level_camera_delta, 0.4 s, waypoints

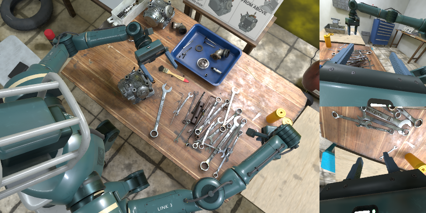R 400 946 149, 1 100 -1, 11 1 99, 55. L 25 852 421, 53 2 -85, -85 0 -53, 97. Base. Camera 1098, 1 95 31, 100 -2 0

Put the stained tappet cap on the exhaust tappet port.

R500500500500500500500 L500500500 B509486636
